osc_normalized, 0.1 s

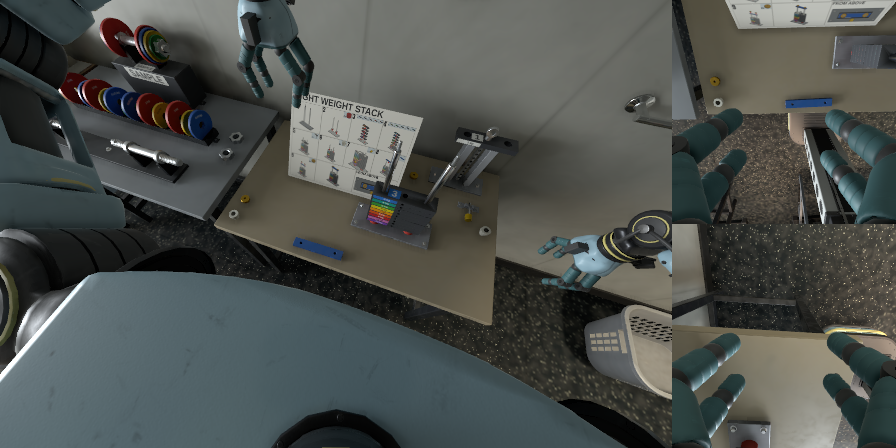R 443 -439 162, 0 0 -100, -100 -7 0, 64, tips 19 -40 131, 19 40 131, -19 40 131, -19 -41 131. L 468 262 449, -2 -1 -100, -2 -100 1, 61, tips 18 39 131, 19 -39 131, -19 -39 131, -19 39 131. Base. Camera 112 21 716, 42 15 -90, 34 -94 0

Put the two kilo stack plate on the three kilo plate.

[0.000, 0.000, 0.000, 0.000, 0.000, 0.000, -0.15, 0.000, 0.000, 0.000, 0.000, 0.000, 0.000, 0.000, 0.000, 0.000, 0.000, 0.000, 0.000, -0.030, 0.110, -0.097, -0.012, -0.005, -0.103, -0.09, 0.000, 0.000, 0.000, 0.000, 0.000, 0.000, 0.000, 0.000, 0.000, 0.000, 0.000, 0.000, 0.000, 0.000, 0.000]
